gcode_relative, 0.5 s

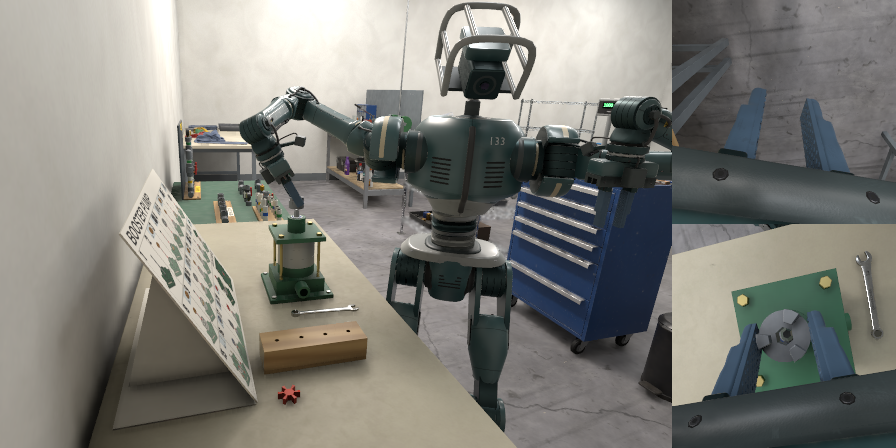R 190 -424 252, -25 43 -86, 86 51 1, 39. L 310 271 302, -1 0 -100, -29 96 0, 31. Base. Camera 1232 -86 523, -93 -21 -29, -23 97 4

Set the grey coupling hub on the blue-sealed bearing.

T1 G91 G1 X0.2 Y0.3 Z-19.5 A0.0 B0.0 C0.0 S0.0
